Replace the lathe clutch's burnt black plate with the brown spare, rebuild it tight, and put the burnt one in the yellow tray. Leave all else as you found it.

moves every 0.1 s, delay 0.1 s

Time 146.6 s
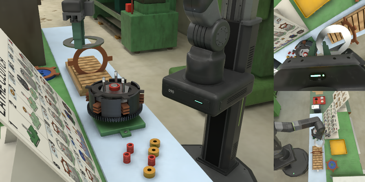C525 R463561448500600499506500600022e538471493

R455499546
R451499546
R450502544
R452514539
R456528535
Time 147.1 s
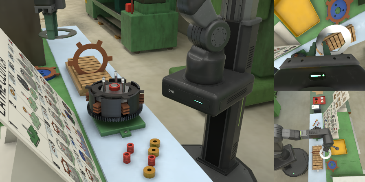C525 R436562474500600500506500600022e523476497

R461541528
R465549523
R469553520
R473551517
R484544511
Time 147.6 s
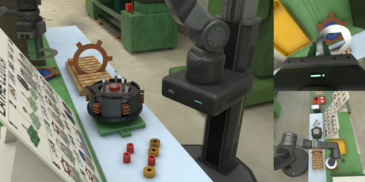C525 R416587488501600500506500600022e502489498

R493536504
R499525500
R501517499500500501510
R502508500500500501508
R502502500
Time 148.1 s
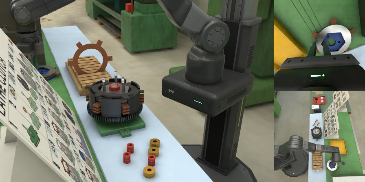C525 R412602490500600500506500600022e493497498

hold
hold
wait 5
R502499499
hold
hold
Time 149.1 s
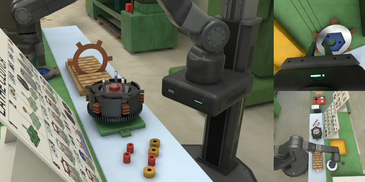C525 R413603490500600500506500600030e493498497

hold
R501485500
R503471499
R512461493
R522459486499500500497
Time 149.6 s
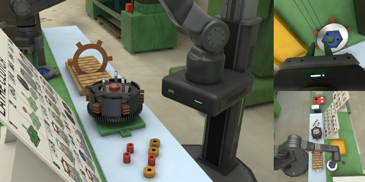C525 R413595489499600500506500600030e495495498

R533456479
R541454476499501500500
R543453473498501501500
R541455473
R535463476498500500500
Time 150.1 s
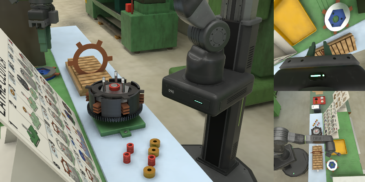C525 R432571477498600497507503600027e515480498

R529473479
R527486479499500500500
R530497474498500500500
R538503465498500501500
R545505456498501501500
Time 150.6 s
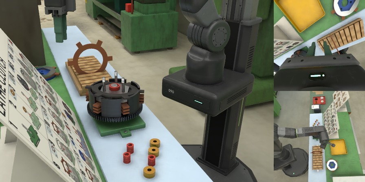C525 R446562466497600495507505600027e530472498

R548505449497501501500
R547505447497500501500
R544505446497500501500
R542506444497501500500
R539506443496501500500
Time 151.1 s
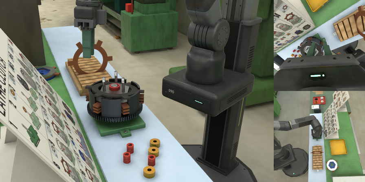C525 R472565436495599491508510599027e543470493

R535506443497500501500
R528511452497500501500
R521517464
R511520480
R504519493
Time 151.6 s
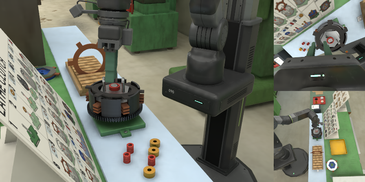C525 R487572411494599487508513599027e546472482

R500512500499500500500
hold
hold
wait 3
R500499502
hold
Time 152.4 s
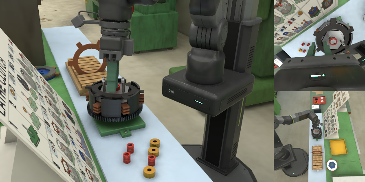C525 R488576410494599486509514599027e545474479

hold
hold
R501507500500499500500
R501514498501497501500
R501512498
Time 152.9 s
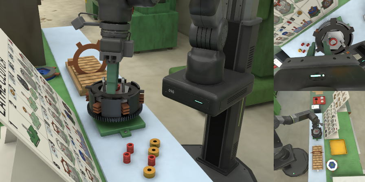C525 R488579410494599487507514599027e545474479

hold
hold
R500499501
R500500501500500500473
hold
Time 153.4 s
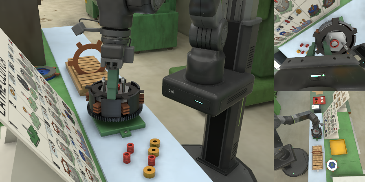C525 R488581410493599487506513599027e544475477

hold
hold
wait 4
R500498500
R500495500
R500492501
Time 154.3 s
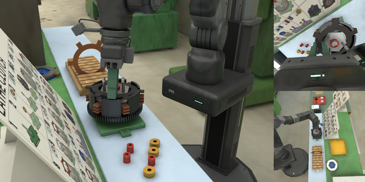C525 R487581410493599487506513599017e544475477

R500489501
R500488501501500499500
R500487501503500498500
R500483501508500496500
R500479502512499495500
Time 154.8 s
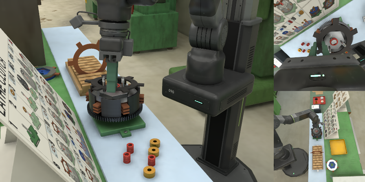C525 R487576409495599489506511599017e545474478

R498479506509497496500
R495482514504493498500
R488489528501484500500
R482497541500475500500
R475501549500469500500
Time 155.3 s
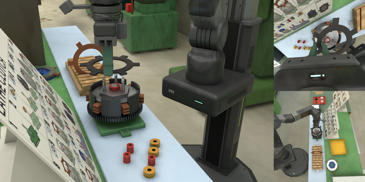C525 R485567415500600501494499600017e543474479

R470503551501466500500
R468505545501466500500
R466509537501467500500
R460513532500464501500
R453517530500461501500
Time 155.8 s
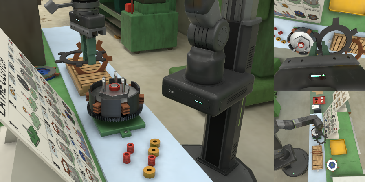C525 R471569437500600500443500582017e538473488

R448520523500461501500
R445523515501462501500
R444525505501464501500
R445525498500467501500
R452522495500472501500
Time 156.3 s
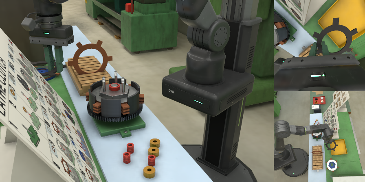C525 R444580449500600500403500525017e517483484

R461519494500478501500
R475516495500486501500
R486514497500493501500
R495507499500497501500
R499502499
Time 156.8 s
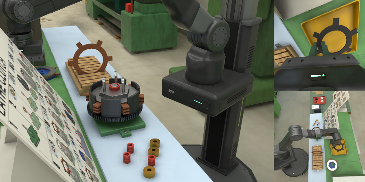C525 R423592447500600500401500484017e502497478

R501498499499500501500
hold
hold
R501499500500500501500
hold
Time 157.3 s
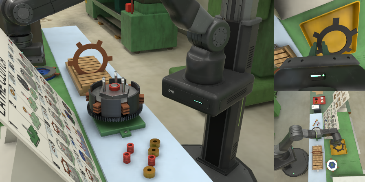C525 R422593447500600500401500483017e502497478

R501503501
R501512502
R500519502
R500521501
R501518500
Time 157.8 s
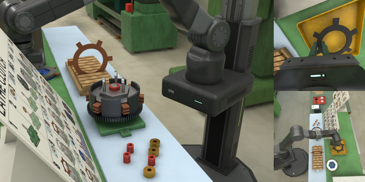C525 R422599447499600500401499483017e501499478

R501513500
R502507500500500500510
R501503501500500500508
hold
R501499500
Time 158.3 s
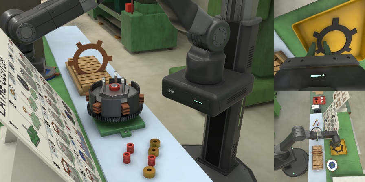C525 R422604447500600500401499483027e499502476

hold
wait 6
R502499500
hold
hold
hold
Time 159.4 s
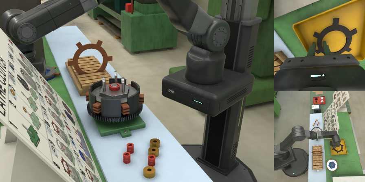C525 R422604447499600500401499483025e499501476

R501487500
R501473501
R504461504498499500500
R509455508496498500507
R517450516492496501500
R524449523488495502500
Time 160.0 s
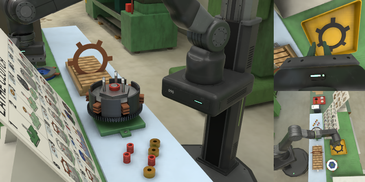C525 R424590449499600497402499482025e504494481

R528448527486494502500
R530449528486494502500
R534457532484493503500
R539468537481492504500
R543481541479491506500
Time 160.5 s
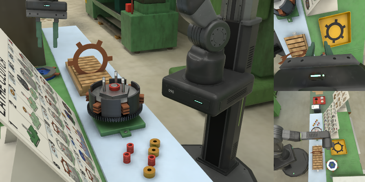C525 R439564463496596471404488473032e525474501

R545491543479491507500
R545496543479491507500
R544496543479491507500
R540497539481493507500
R535497533484494507500
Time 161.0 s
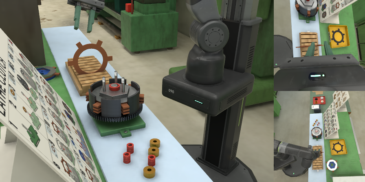C525 R462558486492577436413464467032e547465519

R526498525488495505500
R517501516492497503500
R509508503496498501500
R503514493
R499516488
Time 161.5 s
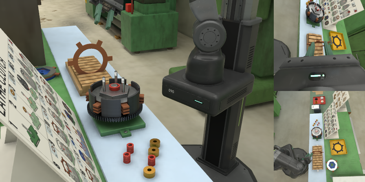C525 R474558497490562422419450471032e551464523

R499514488500500500500
R500508492
R501503497
hold
hold
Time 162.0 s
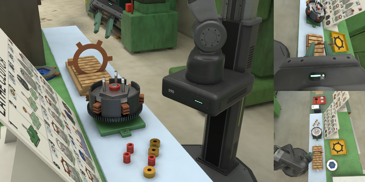C525 R474565492491561421419450470032e546465523

R499506496500499500500
R498512491501499500500
R497513488501499500500
R499510489
R500507493
